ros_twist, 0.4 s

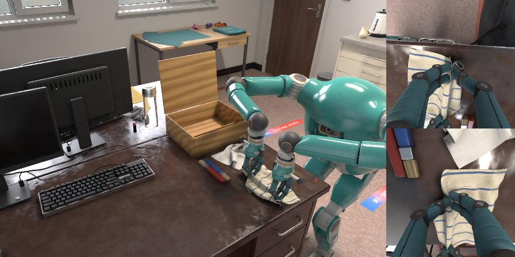R 529 -56 48, 0 0 -100, -100 -2 0, 0, tips 0 -8 146, 12 5 147, -12 7 147. L 542 100 49, 0 0 -100, 100 1 0, 0, tips 0 9 146, 12 -6 147, -12 -8 146. Base. Camera 1256 599 810, -48 -72 -51, -83 55 1

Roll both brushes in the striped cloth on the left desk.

right_twist: {linear: {x: -0.032, y: -0.003, z: 0.113}, angular: {x: 0.00, y: 0.00, z: 0.00}}
right_gripper: {position: 0.000}
right_thumb: {thumb_x: 0.000, thumb_y: 0.000, thumb_z: 0.000}
right_index: {index_x: 0.000, index_y: 0.000, index_z: 0.000}
right_middle: {middle_x: 0.000, middle_y: 0.000, middle_z: 0.000}
left_twist: {linear: {x: -0.037, y: -0.001, z: 0.117}, angular: {x: 0.00, y: 0.00, z: 0.00}}
left_gripper: {position: 0.000}
left_thumb: {thumb_x: 0.000, thumb_y: 0.000, thumb_z: 0.000}
left_index: {index_x: 0.000, index_y: 0.000, index_z: 0.000}
left_middle: {middle_x: 0.000, middle_y: 0.000, middle_z: 0.000}
cmd_vel: {linear: {x: 0.000, y: 0.000}, angular: {z: 0.000}}
